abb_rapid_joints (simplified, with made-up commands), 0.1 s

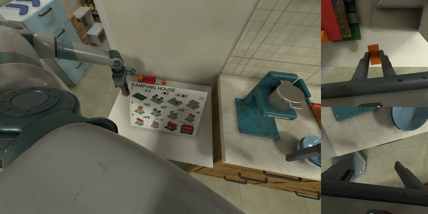R joints 122 64 -137 130 89 -68 61, 443 -359 311, 0 0 -100, 0 -100 0, 128. L joints 66 79 -100 106 75 -59 -26, 431 529 113, -1 -1 -100, -84 -54 1, 31. Torso joints 830. Base. Head 34 58. Camera 111 39 800, 43 30 -85, 56 -83 0
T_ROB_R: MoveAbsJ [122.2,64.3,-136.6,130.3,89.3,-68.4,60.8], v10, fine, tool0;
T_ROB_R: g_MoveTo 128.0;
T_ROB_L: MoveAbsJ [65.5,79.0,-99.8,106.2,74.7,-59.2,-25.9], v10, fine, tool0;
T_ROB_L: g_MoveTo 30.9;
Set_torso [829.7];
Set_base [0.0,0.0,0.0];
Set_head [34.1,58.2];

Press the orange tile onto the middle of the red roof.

T_ROB_L: MoveAbsJ [68.3,72.3,-96.5,97.5,79.0,-63.9,-30.5], v400, fine, tool0;
T_ROB_L: g_MoveTo 0.0;
Set_base [0.1,0.0,0.0];
